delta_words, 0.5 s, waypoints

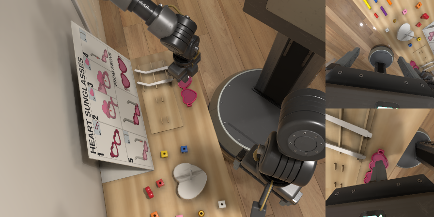R -1 965 535, 0 100 0, 68 0 74, 0. L 159 713 127, 0 100 0, -75 0 66, 110. Base. Camera 1762, -7 91 40, 100 8 0

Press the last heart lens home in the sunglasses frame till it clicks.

R up 5 L right 0 B500500500
